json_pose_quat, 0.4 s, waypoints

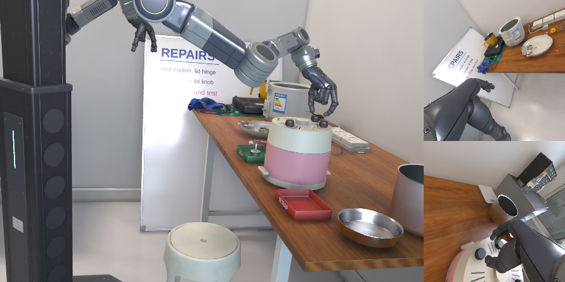R 535 -526 234, 0 0 -100, -12 -99 0, 35, tips 15 22 125, 23 72 125, 6 72 126, -10 40 66, -21 39 59. L 514 217 348, 0 0 -100, -100 0 0, 96, tips 15 12 123, 23 -106 124, 6 -106 125, -10 -40 66, -21 -39 60. Base. Camera -701 -907 460, 81 51 -28, 55 -83 9
{"right": {"position": [0.535, -0.526, 0.234], "rotation": [0.001, -0.998, 0.059, 0.002], "gripper": 0.035, "thumb": [0.015, 0.022, 0.125], "index": [0.023, 0.072, 0.125], "middle": [0.006, 0.072, 0.126], "ring": [-0.010, 0.040, 0.066], "little": [-0.021, 0.039, 0.059]}, "left": {"position": [0.514, 0.217, 0.348], "rotation": [0.001, 0.707, -0.707, -0.002], "gripper": 0.096, "thumb": [0.015, 0.012, 0.123], "index": [0.023, -0.106, 0.124], "middle": [0.006, -0.106, 0.125], "ring": [-0.010, -0.040, 0.066], "little": [-0.021, -0.039, 0.060]}, "base": [0.000, 0.000, 0.000]}

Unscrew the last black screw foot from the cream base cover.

{"right": {"position": [0.550, -0.513, 0.232], "rotation": [0.000, -0.960, 0.280, 0.000], "index": [0.023, 0.073, 0.125], "little": [-0.021, 0.040, 0.059]}, "left": {"rotation": [0.001, 0.707, -0.707, -0.001], "ring": [-0.010, -0.041, 0.066]}}
